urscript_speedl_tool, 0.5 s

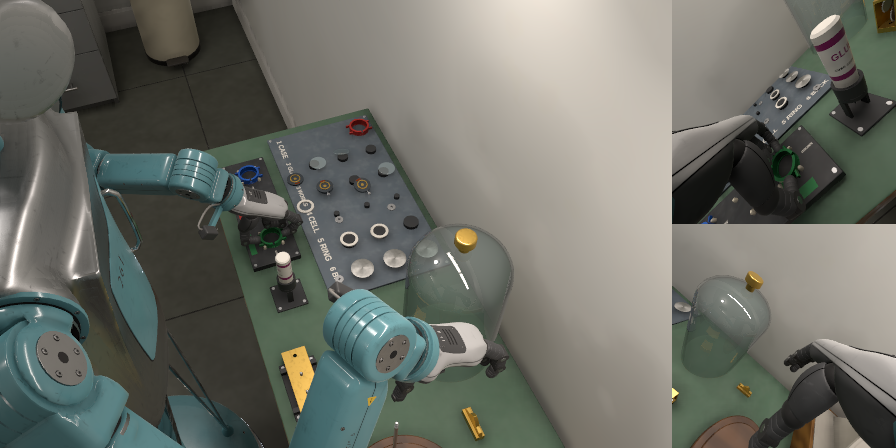R 106 737 355, 0 100 0, 94 0 33, 96, tips 15 -12 123, 21 106 124, 4 106 125. L -154 951 741, 0 100 0, -95 0 -30, 23, tips 16 -20 107, 17 -72 107, 6 -45 63. Base. Camera 955, -3 77 63, 100 4 0

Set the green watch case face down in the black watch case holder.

speedl(in_tool([0.000, 0.000, 0.000, 0.00, 0.00, 0.00]), a=5) # right
rq_move(0) # right
set_thumb([0.000, 0.000, 0.000]) # right
set_index([0.000, 0.000, 0.000]) # right
set_middle([0.000, 0.000, 0.000]) # right
speedl(in_tool([0.000, 0.000, 0.002, 0.00, 0.00, 0.00]), a=5) # left
rq_move(178) # left
set_thumb([-0.003, 0.014, 0.001]) # left
set_index([-0.001, -0.015, 0.001]) # left
set_middle([0.000, 0.000, 0.000]) # left
set_base([0.000, 0.000, 0.000])
